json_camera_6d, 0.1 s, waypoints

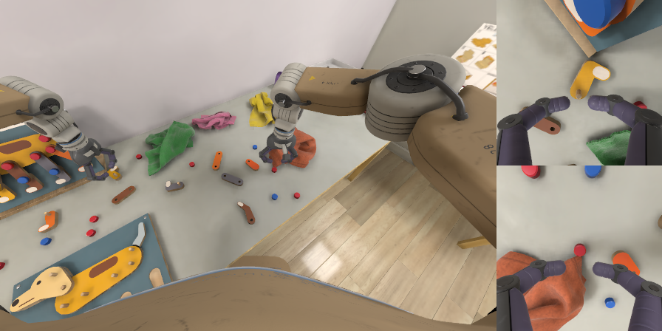R 106 -11 623, 0 59 81, -100 1 -1, 31, tips 0 -24 130, 0 24 130. L -513 23 617, 0 59 80, 4 -80 59, 20, tips 0 18 130, 0 -19 131. Base. Head 0 53. Camera 553, 0 -59 -81
{"right": {"position": [0.106, -0.011, 0.623], "rotation": [0.019, 0.807, -0.590, -1.000, 0.014, -0.012], "gripper": 0.031, "thumb": [0.000, -0.024, 0.130], "index": [0.000, 0.024, 0.130]}, "left": {"position": [-0.513, 0.023, 0.617], "rotation": [-0.999, -0.032, 0.023, 0.040, -0.804, 0.594], "gripper": 0.020, "thumb": [0.000, 0.018, 0.130], "index": [0.000, -0.019, 0.131]}, "base": [0.000, 0.000, 0.000], "head": [0.002, 0.931]}

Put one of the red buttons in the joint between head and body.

{"right": {"position": [0.106, -0.011, 0.623], "rotation": [0.018, 0.807, -0.591, -1.000, 0.014, -0.012], "gripper": 0.032, "thumb": [0.000, -0.024, 0.131], "index": [0.000, 0.024, 0.130]}, "left": {"position": [-0.513, 0.024, 0.619], "rotation": [-0.999, -0.032, 0.022, 0.039, -0.807, 0.589], "gripper": 0.021, "thumb": [0.000, 0.019, 0.130], "index": [0.000, -0.018, 0.131]}, "base": [0.000, -0.001, -0.001], "head": [0.004, 0.931]}
